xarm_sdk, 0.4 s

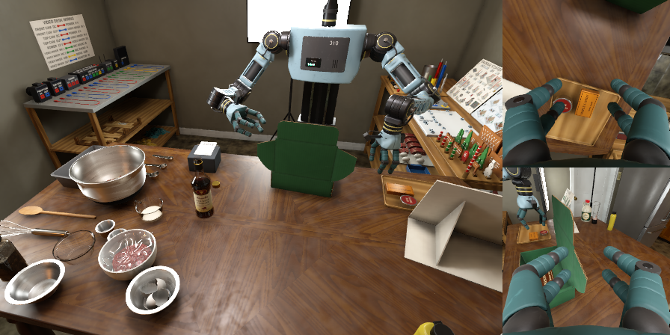R 559 -186 1144, 46 85 -25, 89 -45 10, 46, tips 19 -31 131, 19 31 131, -19 31 131, -19 -31 131. L 493 273 1026, 0 -1 -100, -96 -27 0, 64, tips 19 40 131, 19 -40 131, -19 -40 131, -19 40 131. Base. Camera 1423 59 1581, -79 -24 -56, -29 96 -1
right.set_servo_cartesian([559.4, -185.8, 1144.5, 157.9, -74.5, 84.5])
right.set_gripper_position(350)
right.move_thumb(18.7, -31.1, 130.7)
right.move_index(18.6, 31.1, 131.2)
right.move_middle(-18.6, 31.0, 130.7)
right.move_ring(-18.6, -30.8, 131.1)
left.set_servo_cartesian([492.6, 273.0, 1025.8, 179.9, -0.3, -74.1])
left.set_gripper_position(485)
left.move_thumb(19.1, 39.9, 130.7)
left.move_index(18.6, -40.0, 131.1)
left.move_middle(-18.6, -39.8, 131.0)
left.move_ring(-18.6, 40.0, 130.9)
base.move(0.0, 0.0, 0.0)

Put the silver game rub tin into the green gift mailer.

right.set_servo_cartesian([559.8, -186.2, 1144.3, 157.9, -74.5, 84.5])
right.set_gripper_position(346)
right.move_thumb(18.7, -31.2, 130.7)
right.move_middle(-18.6, 30.7, 130.4)
right.move_ring(-18.6, -30.9, 131.2)
left.set_servo_cartesian([510.5, 326.9, 1026.3, 180.1, 0.2, -33.8])
left.move_thumb(19.1, 40.1, 130.8)
left.move_index(18.6, -39.9, 131.1)
left.move_middle(-18.6, -39.7, 131.0)
left.move_ring(-18.6, 40.2, 130.9)
base.move(-0.1, 0.0, 0.0)
